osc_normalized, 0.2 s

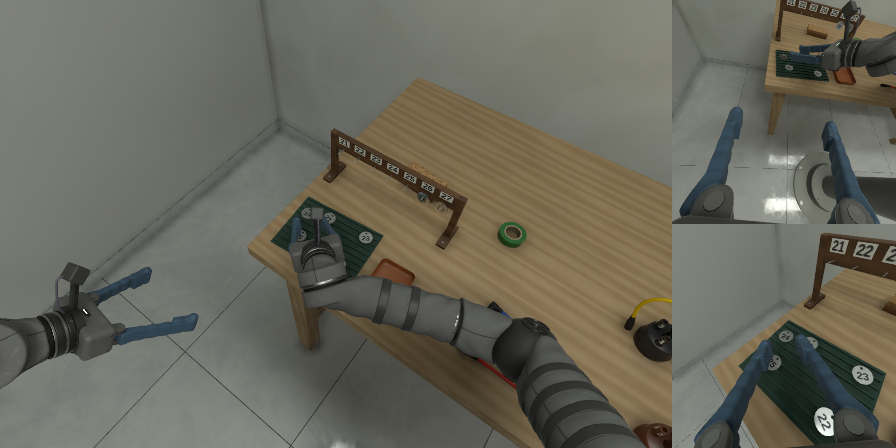R 643 114 66, 84 18 -51, 25 -97 7, 38. L 415 349 155, 59 -52 -62, -63 -77 5, 124. Camera 132 42 829, 56 1 -83, 3 -100 0

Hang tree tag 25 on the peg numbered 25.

[0.010, 0.062, -0.076, 0.022, 0.025, -0.011, 0.39, 0.000, 0.000, 0.000, 0.000, 0.000, 0.000, -1.00]
